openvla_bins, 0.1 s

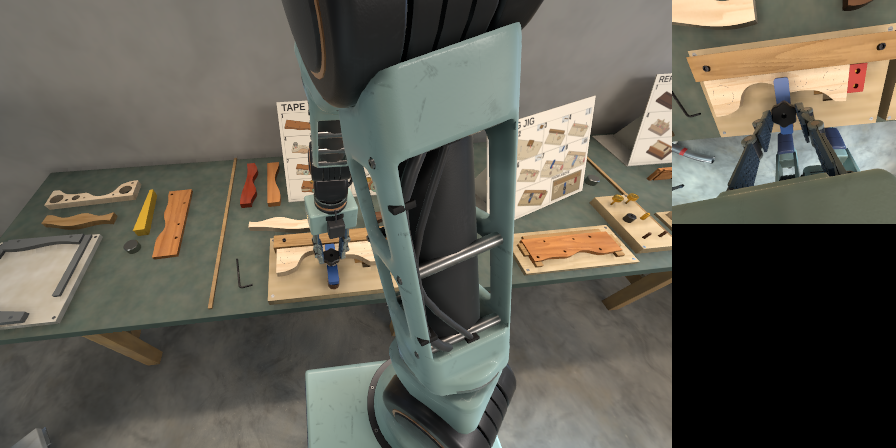R -11 70 684, -1 63 78, 96 -20 17, 41. Base. Camera 680, 0 -62 -78

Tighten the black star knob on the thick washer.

128 128 128 128 128 128 50 128 128 128
